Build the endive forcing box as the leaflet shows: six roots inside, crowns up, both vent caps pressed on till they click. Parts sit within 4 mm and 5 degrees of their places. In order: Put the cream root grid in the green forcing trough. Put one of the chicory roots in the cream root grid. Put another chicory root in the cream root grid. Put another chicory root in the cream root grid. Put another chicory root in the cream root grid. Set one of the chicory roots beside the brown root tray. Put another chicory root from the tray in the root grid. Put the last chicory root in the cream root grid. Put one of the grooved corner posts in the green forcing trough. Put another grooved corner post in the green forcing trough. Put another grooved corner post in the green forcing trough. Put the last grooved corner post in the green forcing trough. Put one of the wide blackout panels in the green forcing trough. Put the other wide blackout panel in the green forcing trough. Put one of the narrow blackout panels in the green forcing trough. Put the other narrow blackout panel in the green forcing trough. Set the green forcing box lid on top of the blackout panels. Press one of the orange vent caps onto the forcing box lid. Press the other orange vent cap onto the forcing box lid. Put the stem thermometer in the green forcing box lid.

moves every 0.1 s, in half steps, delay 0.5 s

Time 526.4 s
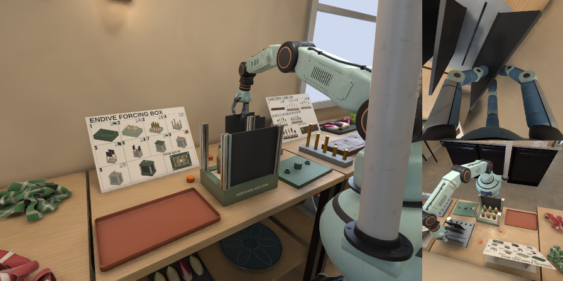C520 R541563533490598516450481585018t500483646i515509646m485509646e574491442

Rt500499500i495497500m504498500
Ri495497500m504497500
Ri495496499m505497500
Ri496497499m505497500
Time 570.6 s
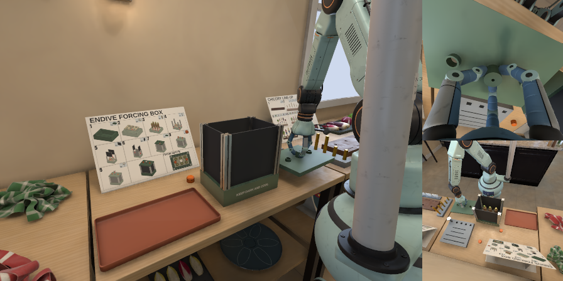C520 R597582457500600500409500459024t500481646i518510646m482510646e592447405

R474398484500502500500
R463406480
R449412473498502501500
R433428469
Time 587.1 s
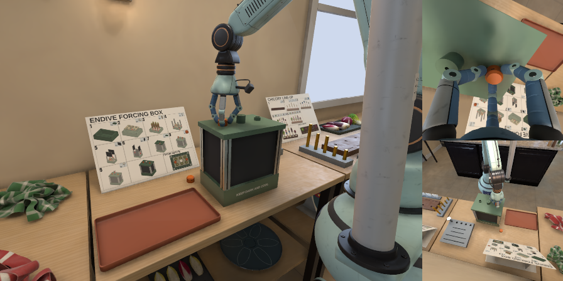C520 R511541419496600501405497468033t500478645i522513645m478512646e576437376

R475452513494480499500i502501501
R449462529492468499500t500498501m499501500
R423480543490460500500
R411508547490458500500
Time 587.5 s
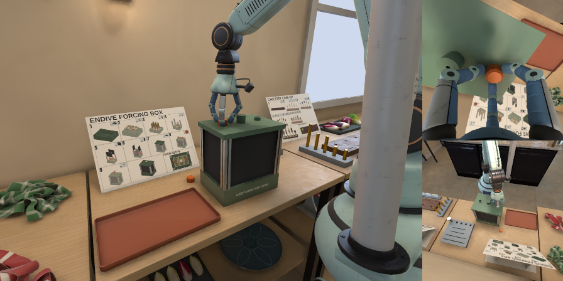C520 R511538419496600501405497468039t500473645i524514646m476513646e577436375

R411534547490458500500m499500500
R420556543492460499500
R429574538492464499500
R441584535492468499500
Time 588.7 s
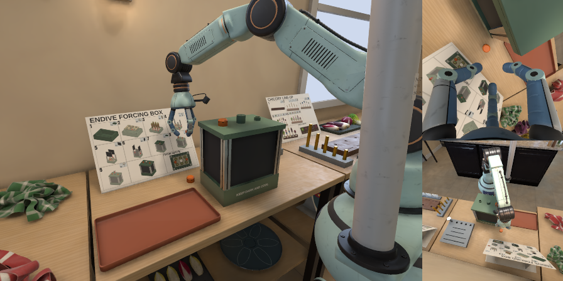C520 R474562439507598483451489413043t500470647i525515647m474515646e537473402

R520570486500490500500
R511548492500494500500
R507530495500496500500
R503514498
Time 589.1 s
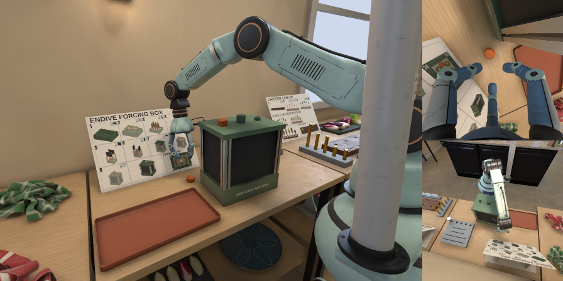C520 R475583438510598482463487408043t500470647i525515647m474515646e532481405

hold
hold
R498502501
R498512501
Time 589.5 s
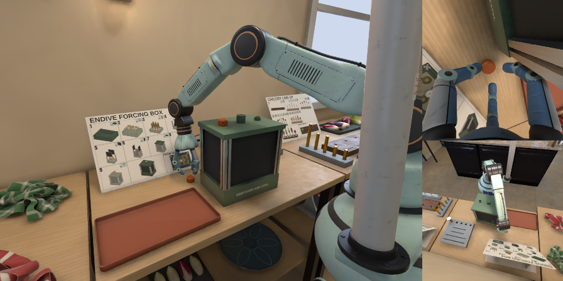C520 R478597436512598483468487406043t500470647i525515647m474515646e530486407

R498522504
R498528504
R498532504t500505500i495497500m504498500
R498526501
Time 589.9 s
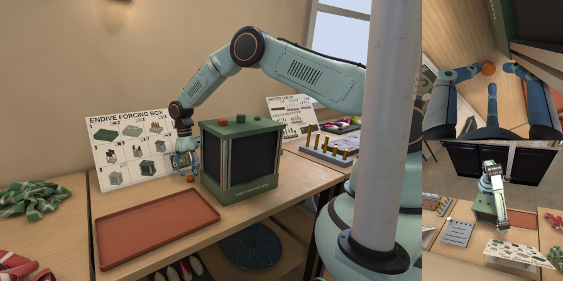C520 R479598436512598483469487406043t500470647i525515647m474515646e530487407

R500516500t500505500m504498500
Rt500504500i496498500m504498500
Rt500503499i495497498m504498498
Rt500513495i483490491m517491492
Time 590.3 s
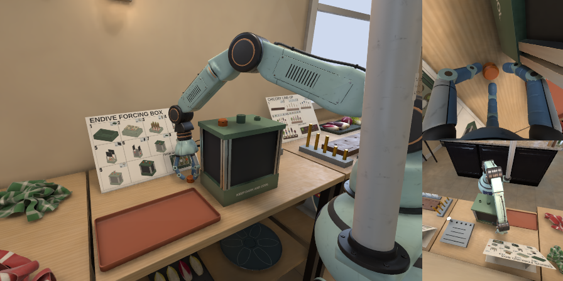C520 R478604437512598483469487406042t500471647i525514647m474515646e529491408

Rt500524488i470483480m530483481
Rt500531481i463479469m537479471
Rt500530482i464480471
Rm536480472
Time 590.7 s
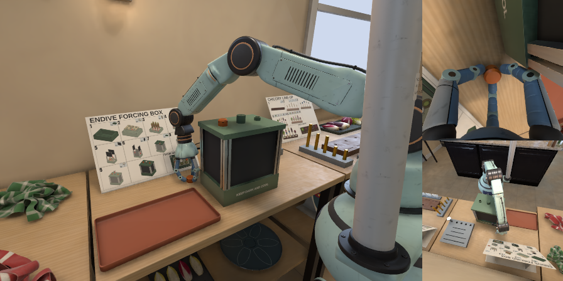C520 R478605437512598483469488406032t500476646i520512647m479512646e528492408

Rt500528483
hold
hold
R500486500
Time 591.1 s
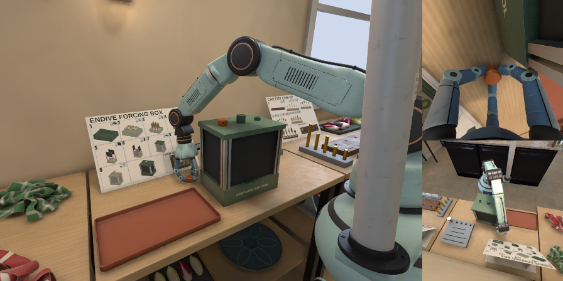C520 R478606437511598483469488406025t500480645i517510645m481511645e528492408

R498466501
R489436508500498500500t500523487i469483478m531483478
R480416517t500519490i474485483m527485483
R485406528499498498500
R503408535499496498500t500521489i472484481m529484481
R521408539t500524487i468483478m532482478
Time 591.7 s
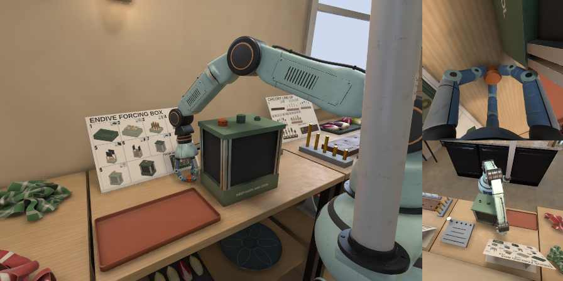C520 R478604437512598483469487406025t500480645i517510645m481511645e529490408

R534410540500498500500i469483478m531483478
R544414537t500520490i473486483m527485483
R550418533499498498500
R557420528
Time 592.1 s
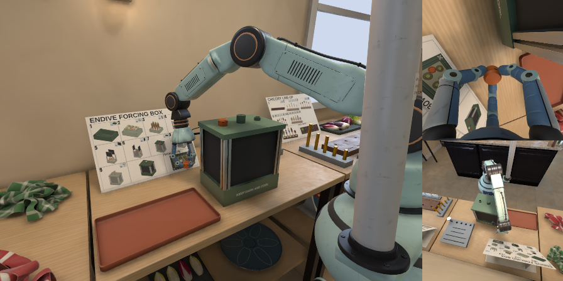C520 R475585441512598483470487405026t500480645i517510645m481511645e532484407

R562420525500498500500t500523488i470483480m531484480
R567422514500496500500t500520490i473485483m527486483
R570426504
R575428495499498498500t500521489i471485481m529484481
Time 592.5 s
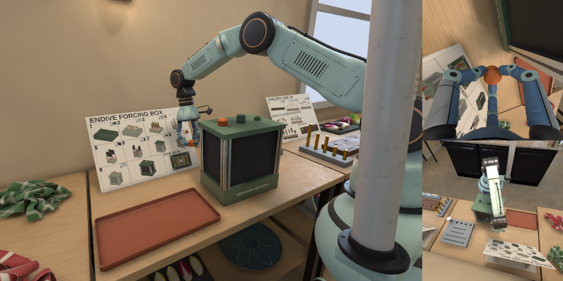C520 R483566449512598483472487405026t500480645i517510645m481511645e540474408

R578434486499498498500t500524486i468483477m532482477
R581442476499498498500t500527484i465481473m535481473
R583448468499496498500t500528483i464480472m536480472
R586458463
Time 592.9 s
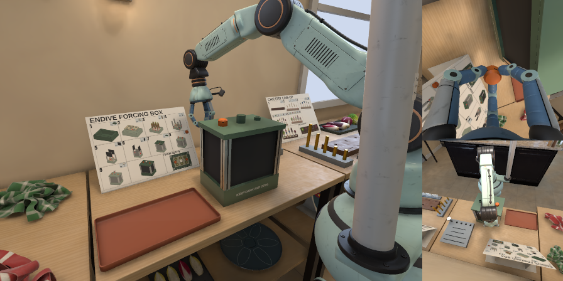C520 R497549454512598484474487404026t500480645i518510645m481511645e551462405

R587470457500498500500
R589486456500498500500
R585502457500496497500
R566518465
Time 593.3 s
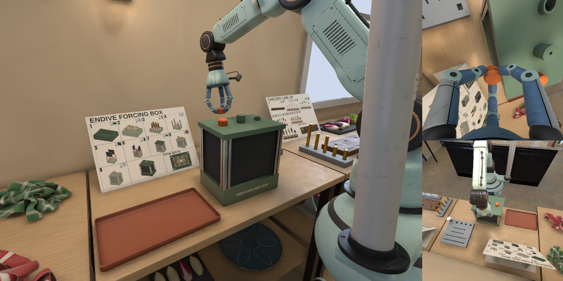C520 R515535450513598483475487404025t500480645i517510645m481511645e564449396

R545530477499498498500
R522528489t500526485i466482475m534481475
R508518497t500520490i472486482m529485482
Rt500519490i473487483m527486483
